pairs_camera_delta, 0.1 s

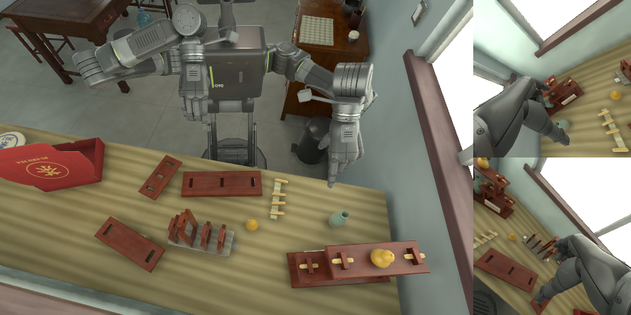R -94 -140 666, 0 51 86, 2 86 -51, 86, tips 15 -12 123, 18 105 124, 5 72 118, -13 79 120, -27 89 108. L 240 19 611, 1 51 86, -2 -86 51, 72, tips 15 12 123, 15 -105 124, 6 -44 74, -10 -40 66, -21 -39 60. Base. Camera 947, -1 -51 -86

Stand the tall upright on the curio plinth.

R: position x=+0 y=+0 z=+0 grip=-14 thumb thumb_x=+0 thumb_y=+0 thumb_z=+0 index index_x=-3 index_y=+0 index_z=+0 middle middle_x=+2 middle_y=-29 middle_z=-39 ring ring_x=+2 ring_y=-40 ring_z=-50 little little_x=+6 little_y=-51 little_z=-45 | L: position x=+0 y=+0 z=+0 grip=-1 thumb thumb_x=+0 thumb_y=+0 thumb_z=+0 index index_x=+0 index_y=+0 index_z=+0 middle middle_x=+0 middle_y=+0 middle_z=+0 ring ring_x=+0 ring_y=+0 ring_z=+0 little little_x=+0 little_y=+0 little_z=+0 | base forward=+0 left=+0 turn_left=+0.0
